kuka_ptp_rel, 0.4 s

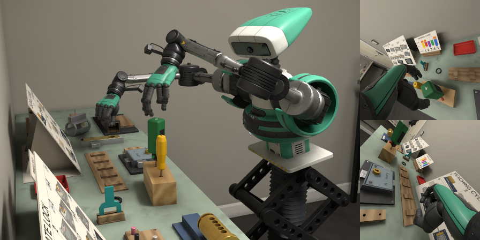R joints 100 73 -88 86 130 -53 -60, 587 -315 107, 22 20 -95, 51 81 29, 8, tips 17 31 106, 18 63 107, 7 43 74, -10 41 66, -21 39 59. L joints 126 25 -86 96 78 -111 100, 515 67 258, 0 0 -100, -80 -60 0, 62, tips 15 -8 125, 23 -85 125, 6 -86 125, -10 -40 66, -21 -39 60. Torso joints 200. Base. Camera 922 1314 577, -35 -90 -26, -93 37 -1

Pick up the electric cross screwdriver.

R: GRIP(7.8)
L: PTP_REL {A1 1.64, A2 1.44, A3 -5.96, A4 3.27, A5 1.42, A6 5.20, A7 4.76}
L: GRIP(61.7)
